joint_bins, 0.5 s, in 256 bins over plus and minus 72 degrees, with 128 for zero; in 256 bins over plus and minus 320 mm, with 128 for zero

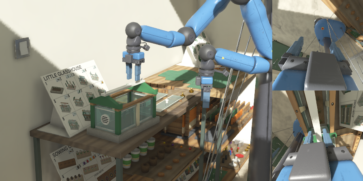R joints -38 44 63 0 -107 -21, 544 152 234, 0 0 -100, 86 -51 0, 36. L joints 15 -35 142 0 -107 -15, 212 252 155, 0 0 -100, 0 -100 0, 94. Torso joints 776. Base. Camera 384 2105 734, 7 -96 -28, -100 -8 1

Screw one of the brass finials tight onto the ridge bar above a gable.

133 92 190 128 119 114 89 129 128 128 128 128 127 255 128 128 128 128
